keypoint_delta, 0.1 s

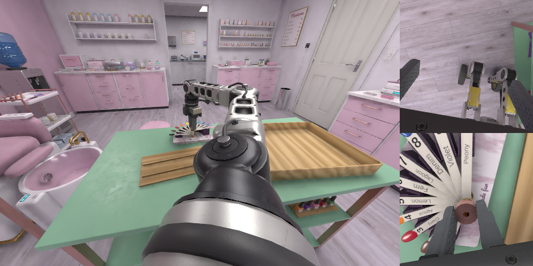R -40 344 641, 0 100 0, 54 0 -84, 25. L -452 75 -243, 0 100 0, 25 0 97, 110. Base. Head -76 31. Camera 429, 0 52 86, 100 0 0

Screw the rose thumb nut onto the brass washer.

R500500500523500482477500518 B500500500 E501500
